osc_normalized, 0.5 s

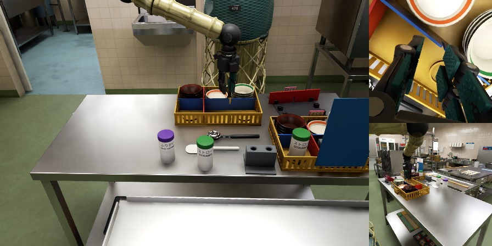R 635 13 128, 1 0 -100, -52 86 -1, 29. Base. Camera 1756 104 697, -80 -21 -56, -22 97 -4

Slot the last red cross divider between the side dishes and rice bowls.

[-0.239, 0.566, 0.035, -0.007, 0.002, 0.557, 0.49, 0.000, 0.000, 0.000]
